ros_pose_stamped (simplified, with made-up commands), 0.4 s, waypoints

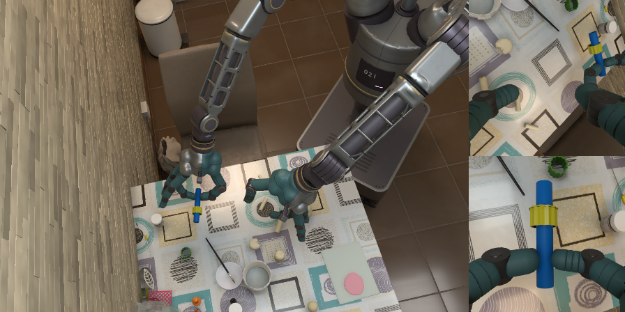R 984 -323 119, 49 11 -86, 51 -84 19, 13, tips 0 -24 208, 37 124 232, 0 17 210, -37 124 233. L 925 -66 263, 29 -44 -85, 12 -86 49, 75, tips 0 53 232, 37 -164 207, 0 -50 235, -37 -160 210. Camera 1368 235 1669, -35 -31 -89, -55 83 -7
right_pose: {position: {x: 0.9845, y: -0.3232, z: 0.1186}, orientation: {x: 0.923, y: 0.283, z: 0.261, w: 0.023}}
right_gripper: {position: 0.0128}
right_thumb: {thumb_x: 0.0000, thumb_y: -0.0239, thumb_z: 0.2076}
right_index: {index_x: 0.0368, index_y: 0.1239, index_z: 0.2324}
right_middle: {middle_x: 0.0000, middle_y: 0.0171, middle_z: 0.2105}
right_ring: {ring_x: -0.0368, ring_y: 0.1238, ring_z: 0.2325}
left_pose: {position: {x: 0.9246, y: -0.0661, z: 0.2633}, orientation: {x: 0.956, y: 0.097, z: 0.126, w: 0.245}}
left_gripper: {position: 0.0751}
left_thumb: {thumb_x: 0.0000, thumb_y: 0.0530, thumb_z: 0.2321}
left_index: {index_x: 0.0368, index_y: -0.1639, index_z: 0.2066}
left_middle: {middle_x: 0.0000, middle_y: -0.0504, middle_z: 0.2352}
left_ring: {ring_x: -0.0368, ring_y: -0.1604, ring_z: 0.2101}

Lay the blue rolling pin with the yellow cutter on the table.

right_pose: {position: {x: 0.9930, y: -0.3254, z: 0.0322}, orientation: {x: 0.926, y: 0.268, z: 0.261, w: 0.042}}
right_gripper: {position: 0.0000}
right_thumb: {thumb_x: 0.0000, thumb_y: -0.0071, thumb_z: 0.1977}
right_index: {index_x: 0.0369, index_y: 0.1248, index_z: 0.2325}
right_middle: {middle_x: 0.0000, middle_y: -0.0099, middle_z: 0.1925}
right_ring: {ring_x: -0.0369, ring_y: 0.1248, ring_z: 0.2325}
left_pose: {position: {x: 0.9188, y: -0.0565, z: 0.2560}, orientation: {x: 0.970, y: 0.048, z: 0.187, w: 0.145}}
left_gripper: {position: 0.0756}
left_thumb: {thumb_x: 0.0000, thumb_y: 0.0538, thumb_z: 0.2321}
left_index: {index_x: 0.0369, index_y: -0.1640, index_z: 0.2066}
left_middle: {middle_x: 0.0000, middle_y: -0.0505, middle_z: 0.2351}
left_ring: {ring_x: -0.0369, ring_y: -0.1643, ring_z: 0.2056}
